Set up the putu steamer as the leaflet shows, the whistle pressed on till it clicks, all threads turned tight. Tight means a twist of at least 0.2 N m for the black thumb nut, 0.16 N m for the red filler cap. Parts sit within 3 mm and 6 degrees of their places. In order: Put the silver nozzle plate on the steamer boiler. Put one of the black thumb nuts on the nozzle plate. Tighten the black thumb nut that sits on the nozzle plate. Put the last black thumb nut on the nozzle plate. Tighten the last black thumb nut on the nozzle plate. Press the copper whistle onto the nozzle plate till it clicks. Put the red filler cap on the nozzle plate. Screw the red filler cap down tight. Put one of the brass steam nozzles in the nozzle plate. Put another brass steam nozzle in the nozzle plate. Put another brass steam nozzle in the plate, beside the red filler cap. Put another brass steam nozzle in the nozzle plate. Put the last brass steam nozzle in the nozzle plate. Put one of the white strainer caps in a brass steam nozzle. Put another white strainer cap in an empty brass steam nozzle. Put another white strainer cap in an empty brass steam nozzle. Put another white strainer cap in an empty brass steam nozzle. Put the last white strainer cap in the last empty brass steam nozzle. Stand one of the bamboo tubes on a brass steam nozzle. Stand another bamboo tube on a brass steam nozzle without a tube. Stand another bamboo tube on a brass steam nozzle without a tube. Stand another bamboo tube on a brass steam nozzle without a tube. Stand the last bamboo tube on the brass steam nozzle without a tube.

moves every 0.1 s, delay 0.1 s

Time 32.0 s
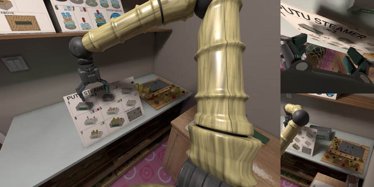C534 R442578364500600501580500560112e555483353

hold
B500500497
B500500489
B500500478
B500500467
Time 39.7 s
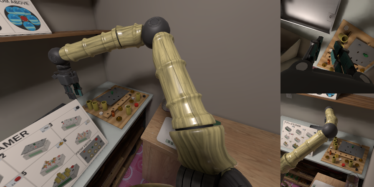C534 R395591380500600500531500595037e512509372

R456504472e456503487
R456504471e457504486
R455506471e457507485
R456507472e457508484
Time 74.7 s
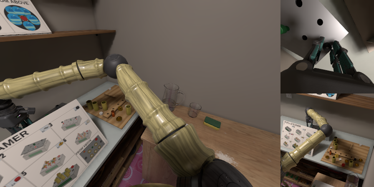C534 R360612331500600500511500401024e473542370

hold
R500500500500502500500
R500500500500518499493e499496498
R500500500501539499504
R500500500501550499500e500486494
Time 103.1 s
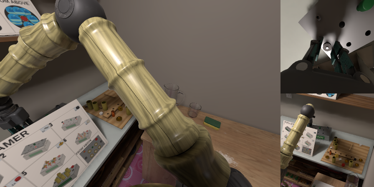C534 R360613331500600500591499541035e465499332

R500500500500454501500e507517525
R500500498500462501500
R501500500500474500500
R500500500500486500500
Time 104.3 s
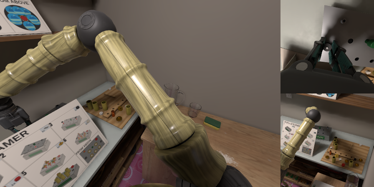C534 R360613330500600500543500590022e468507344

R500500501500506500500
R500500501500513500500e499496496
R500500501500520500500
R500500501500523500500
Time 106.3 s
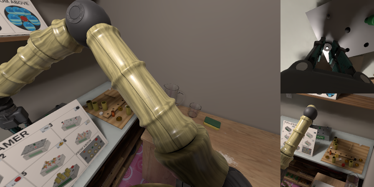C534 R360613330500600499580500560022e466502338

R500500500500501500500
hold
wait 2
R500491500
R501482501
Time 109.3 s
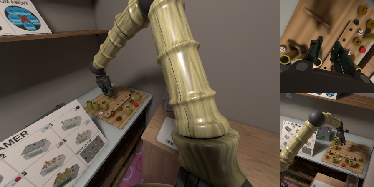C534 R442610421509596527597497477035e515484350

R543506530504510499500e510501504
R543508531504509500500e510502506
R543509531504509500500e510504507
R541510529504508500500e509506508
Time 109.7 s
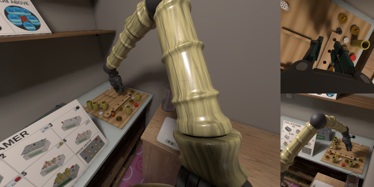C534 R464615437514594531592499461035e522485354

R532513524503506499500e505508509
R522515518502504499500
R510511510
hold
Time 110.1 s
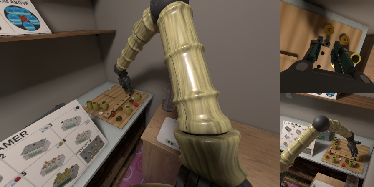C534 R476620446517593532588500453035e523489357

hold
hold
hold
hold
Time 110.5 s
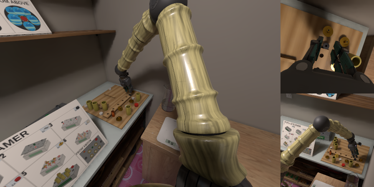C534 R476620447517593533589500454035e523489357

hold
hold
hold
R502508500500501500500
R503516501
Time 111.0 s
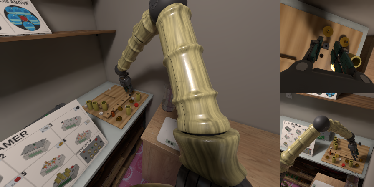C534 R476621447517593533589500453035e523489357

R503521504
R504521506
R504516505
R502511504e500507507
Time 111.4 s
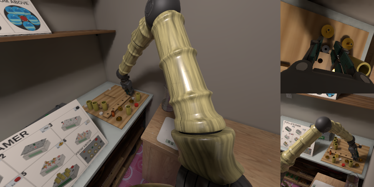C534 R478630449518593532588500453035e519493361

hold
R500501500
hold
R500499500500500500465
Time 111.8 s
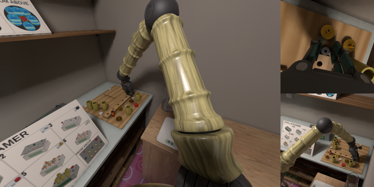C534 R478632449518593533588500453035e519495362

R500499500
hold
hold
hold
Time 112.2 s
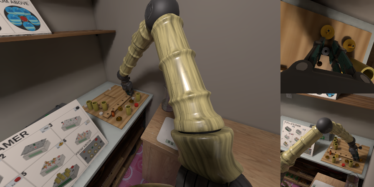C534 R478632449518593532588500453024e520495362

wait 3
R500486500
R498473499500499500500
R491469494500492500500
R482475488500482500500e519487491
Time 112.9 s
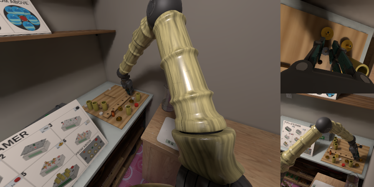C534 R478626449517593533589500453024e522492360

R471483482500472500500e523491494
R464490477500465500500e525495499
R462493475500462500500e529501505
R463493476500461501500e534506510
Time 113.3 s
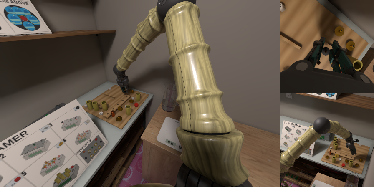C534 R467618442504593537600499491024e530488358

R466494478499461501500
R467494478499460501500
R467494479499460501500
R468494480499461501500e536535526
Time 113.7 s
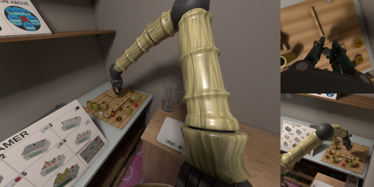C534 R451615432483593533587499549024e544492363

R468494480499461501500e532540528
R469495480499461501500e524541527
R470495480500460501500e515541526
R470495479499461501500e506539524
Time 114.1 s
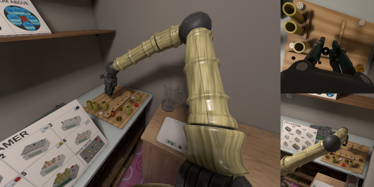C534 R437612423468593517545499589024e556507374

R470495479499461501500e497536521
R470495480499460501500e488534519
R471495480499461501500e481530517
R470495479499461501500e474526514
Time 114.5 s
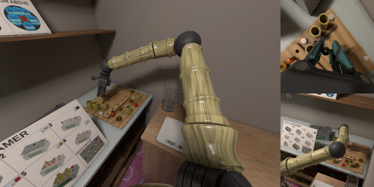C534 R423609413464593493479499598024e552525384

R470495479500461501500e466523512
R470495479500461500500e461520509
R470494478500461500500
R468495477500461500500
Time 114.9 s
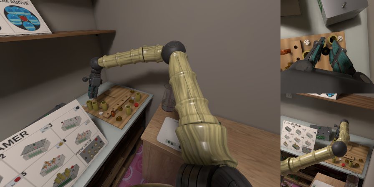C534 R410607404475593473427500568024e535534388

R467494478500461500500
R467493477500461500500e445513496
R465493476500461501500
R465494475500462501500
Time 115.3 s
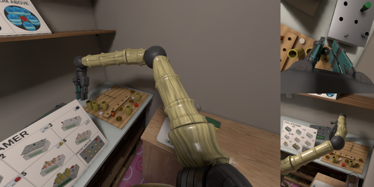C534 R398604396492593464403500523024e518537387

R466496476500465500500
R469500478500470500500
R478505485501481500500
R489510492501491500500
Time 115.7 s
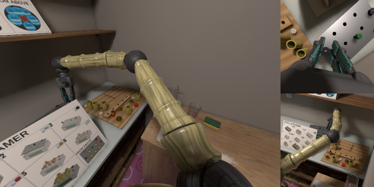C534 R383603386511593464405500470024e494541381

R496507497
hold
hold
hold
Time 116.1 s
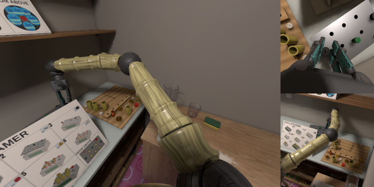C534 R380605383514593466407500463024e489542379

hold
hold
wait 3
R500501501
R500502502501500498500
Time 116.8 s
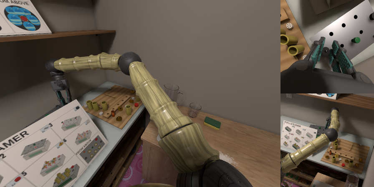C534 R380606384514593466407500463024e489542379

R499504502e495504499
R499505500501499499500e497504500
R500505500e499504501
R500505500
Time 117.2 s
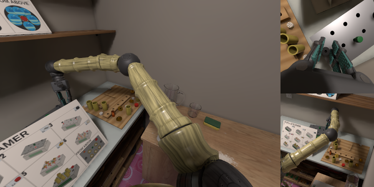C534 R380608384516593467407502462024e487544379

R500505500
R500505500
R500505500
R500505500
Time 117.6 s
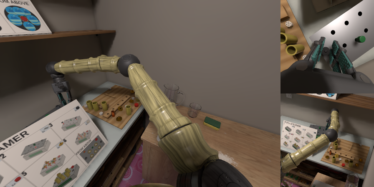C534 R380610384516593467407502462024e487545379

R500504500
R500500500
hold
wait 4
R500500500500500500512
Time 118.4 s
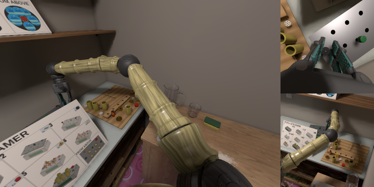C534 R380610384516593467408502462024e487545379

hold
R501499500
hold
hold
